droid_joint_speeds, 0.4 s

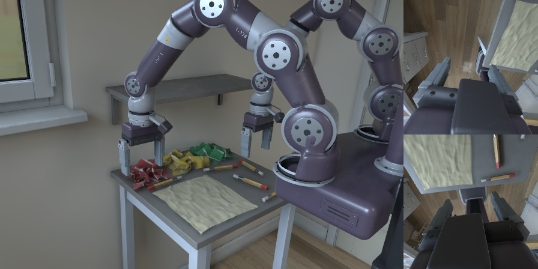R joints -32 20 23 110 0 28 30, 350 -6 988, 0 0 -100, 4 -100 0, 93. L joints 25 29 17 95 0 39 -27, 435 364 1000, 0 0 -100, -4 -100 0, 91. Torso joints 768. Base. Camera -284 803 1407, 70 -63 -35, -66 -75 5

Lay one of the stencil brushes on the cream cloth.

[0.11, 0.07, 0.11, 0.04, -0.01, -0.22, -0.66, 0.16, -0.19, 0.02, 0.12, 0.09, 0.01, -0.30, -0.38, 0.28, 0.000, 0.000, 0.000, 0.000]
